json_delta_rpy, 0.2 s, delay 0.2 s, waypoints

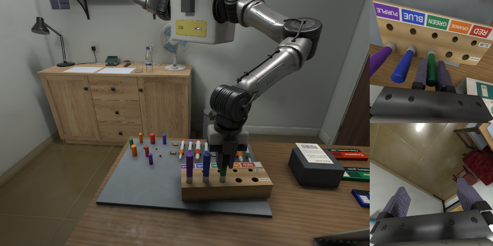R 565 -313 1305, 0 0 -100, 0 100 0, 94. L 510 539 918, 0 0 -100, -74 68 0, 19. Camera 911 791 1279, -62 -63 -47, -71 70 0

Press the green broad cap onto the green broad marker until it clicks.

{"right": {"position": {"x": -0.4, "y": 0.4, "z": 0.2}, "rotation": {"roll": 0.0, "pitch": 0.0, "yaw": -0.1}}, "left": {"position": {"x": -0.7, "y": 0.4, "z": 1.0}, "rotation": {"roll": 0.1, "pitch": -0.4, "yaw": 0.3}, "grip": 0.26}}
